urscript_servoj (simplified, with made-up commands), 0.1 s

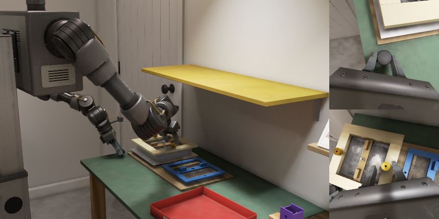R joints 36 13 -49 80 -37 -58 -113, 610 -55 875, 51 20 -84, 37 -93 0, 44. L joints 27 37 -68 97 -25 -45 -112, 470 173 788, 43 -25 -87, -50 -87 0, 38. Torso joints 879. Base. Camera -462 -1445 1456, 58 78 -24, 80 -60 0
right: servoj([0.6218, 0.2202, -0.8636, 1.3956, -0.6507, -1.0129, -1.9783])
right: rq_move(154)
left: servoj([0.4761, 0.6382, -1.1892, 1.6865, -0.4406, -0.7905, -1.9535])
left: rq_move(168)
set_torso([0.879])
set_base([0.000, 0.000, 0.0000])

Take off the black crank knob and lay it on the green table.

right: servoj([0.6279, 0.2064, -0.8387, 1.3733, -0.6843, -1.0273, -1.9615])
left: servoj([0.4744, 0.6308, -1.1950, 1.6674, -0.4250, -0.7806, -1.9664])
left: rq_move(255)
set_base([0.000, 0.000, -0.0002])
